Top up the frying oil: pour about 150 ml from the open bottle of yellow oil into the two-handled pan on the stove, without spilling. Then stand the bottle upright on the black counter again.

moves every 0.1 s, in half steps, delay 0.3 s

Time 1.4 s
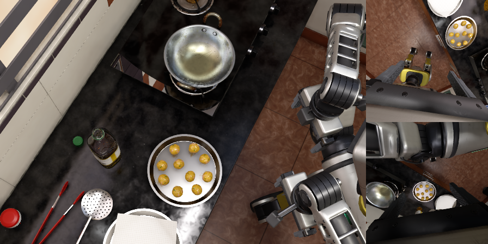C570 R583737335500600500531500405110e607712396 L571746288500600500469500595110e604705225

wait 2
R499500498497502499500
R494502495493504500500
R488502494487508499500e503508508
R483502490484510499500e504510509
R481502487479514498500e504512512
R475502486474518498500e504516517
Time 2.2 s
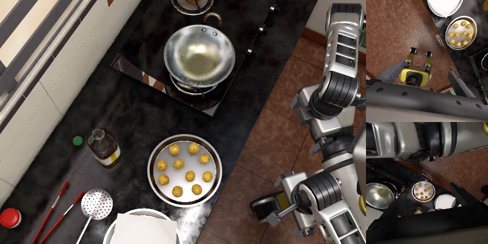C570 R582737334501600495527495404110e607713397 L571746288500600500469499595110e604705225

R470500485470520499500e504520519
R463498482466522497500e502524520
R457496481462524495500e502526520
R450492481458526495500e502530523
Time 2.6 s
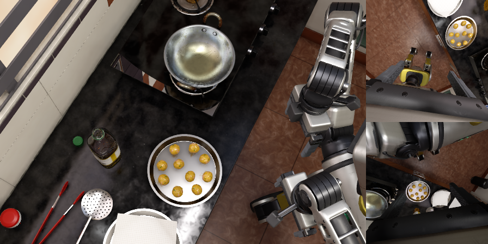C570 R575737331500596472512473405110e607717401 L571746288500600500469499595110e604705225

R444488483455530495500e501532526
R438488487453532491500e500536524
R430486490452534490500e498540526
R422484496449536489500e495542525
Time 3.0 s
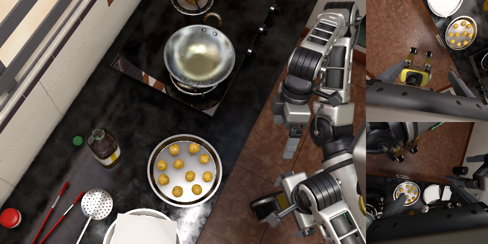C570 R563735327495582443491443419110e608723406 L571746288500600500469499595110e604705225

R416484502446538486500e495544525
R411486508445540484500e492546523
R404490513444540483500e488548521
R400496521445540480500
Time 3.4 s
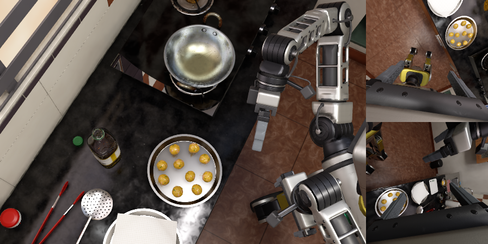C570 R548732326485558420468421448110e606732411 L571746288500600501469499595110e604705225

R396504526445540477500
R396514529447540476500
R396524533448540475500e478548510
R397536535450540474500e477550509
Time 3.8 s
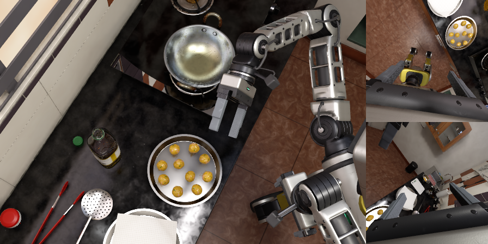C570 R526732330465525410446416498110e603743415 L571746288500600500469499595110e604705225

R401550532452540473500e471548503
R407564531455538470500e472546502
R413574526459536470500e467542498
R421582523462536470500
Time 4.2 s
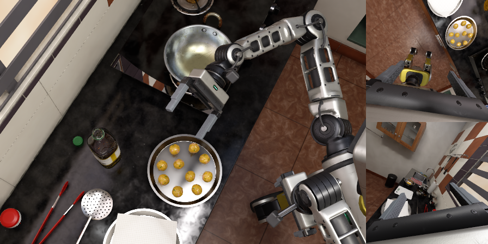C570 R503740338441501419437437545110e597754417 L571746288500600500469499595110e604705225

R430590519465536471500
R441596514471536472500
R452600509475534474500
R463600506480532475500
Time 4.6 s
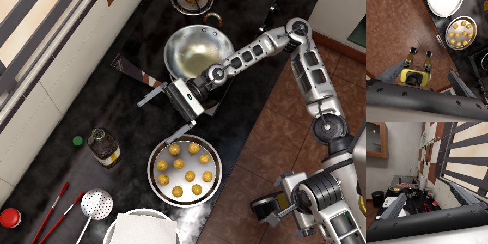C570 R485757343421496439443470576110e589763416 L571746288500600500469499595110e604706225

R470598506483530475500e464522486
R479594505487528478500e464514484 Le499498498
R488586504490528482500e464512484
R493578505494526485500e466510482
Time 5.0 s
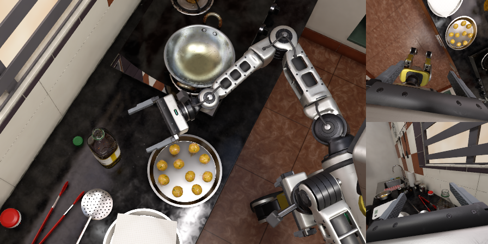C570 R476782344407506463462496593110e581768413 L571746288500600500470500595110e604705225

R499576506497524485500e471510483
R503564508499522488500e471504483
R507558507500520490500e474502484
R506546508500520493500e478504486
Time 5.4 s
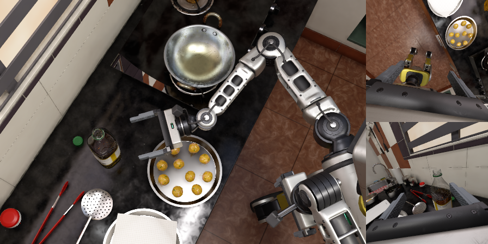C570 R474797345403514479479503598110e574771409 L571746288500600500469499595110e604705225

R508542509503518493500e478500486
R510534510504514495500e481496487
R508526509503512498500e486498490
R507522507503510498500e489502491
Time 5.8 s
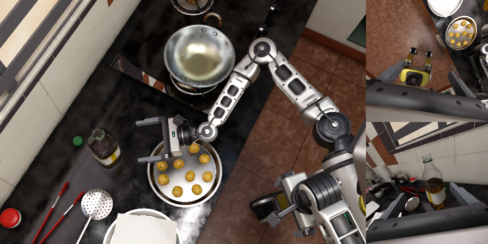C570 R476809347402520493494503600110e569771406 L571746288500600500469500595110e604705225

R506516508503508498500e490498492
R505512507503506501500
R502506503
R501504502500502500500
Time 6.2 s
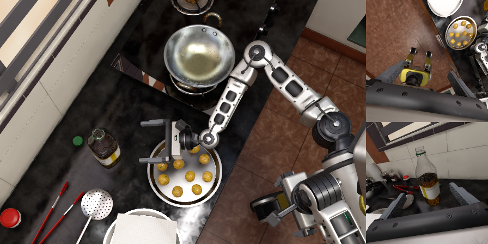C570 R478814349402522502502500600110e566771404 L571746288500600500469500595110e604705225

hold
hold
R487510499
R471522496
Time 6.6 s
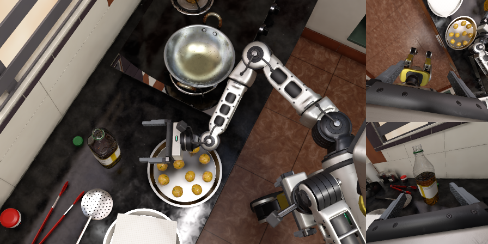C570 R478814350402522503504500600110e565771403 L571746288500600500469499595110e604706225

R449534494
R431542495
R422544496
R420540497e456514448
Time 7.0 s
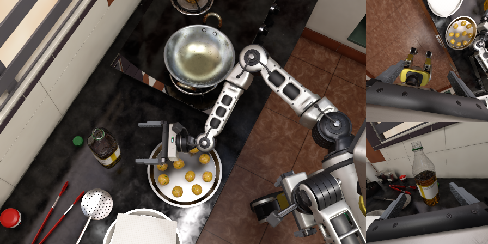C570 R469820349402521504504500600110e561773399 L571746288500600500469500595110e604706225

R424532499e462514449
R431524499
R442520501
R452514501
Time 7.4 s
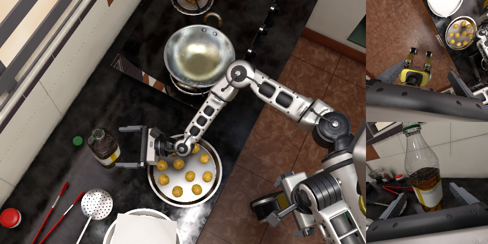C570 R452828348402521504504500600110e552777388 L571746288500600500470500595110e604706225

R466508500
R478506500
R490502502
R496500501
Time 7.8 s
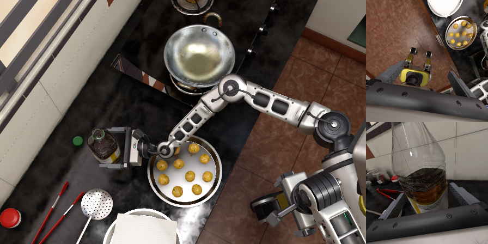C570 R443831348402521503504500600110e548781380 L571746288500600500469500595110e604705225

hold
R500500500500500500460
R500500500500500500460
R500500500500500500460
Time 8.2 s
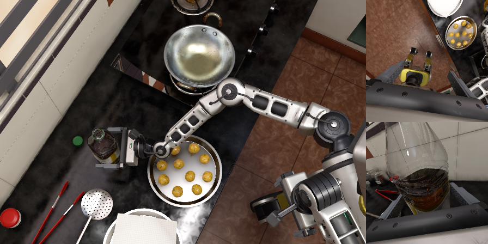C570 R442831348402522503504500600110e547781379 L571746288500600500469499595110e604705225

R502500499500500500490
R502498499500500500490
R502488499502500499490
R502474499502500499490
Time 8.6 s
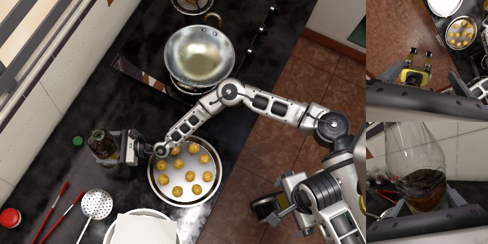C570 R442831349402521504504500600082e547781379 L571746288500600500469500595110e604705225

R504452499
R510440500
R510446500
R507460500
